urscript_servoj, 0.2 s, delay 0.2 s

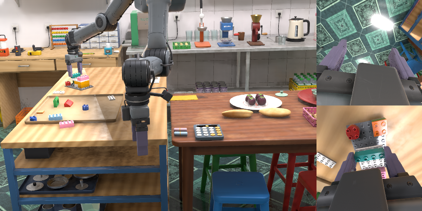R joints 29 27 47 37 21 -74 -21, 393 -695 929, 0 0 -100, -79 -61 0, 63. L joints 6 22 67 81 12 -104 -80, 203 737 1050, 0 0 -100, 0 -100 0, 94. Torso joints 663. Base. Camera 343 1828 1527, -17 -93 -31, -98 19 -3
servoj([0.5099, 0.4626, 0.8270, 0.6461, 0.3663, -1.2959, -0.3610]) # right
rq_move(85) # right
servoj([0.1075, 0.3839, 1.1644, 1.4099, 0.2067, -1.8098, -1.3960]) # left
rq_move(0) # left
set_torso([0.663])
set_base([0.000, 0.000, 0.0000])

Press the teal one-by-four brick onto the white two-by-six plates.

servoj([0.5156, 0.4695, 0.8231, 0.6209, 0.3589, -1.2835, -0.3558]) # right
rq_move(111) # right
set_base([0.000, 0.000, -0.0002])
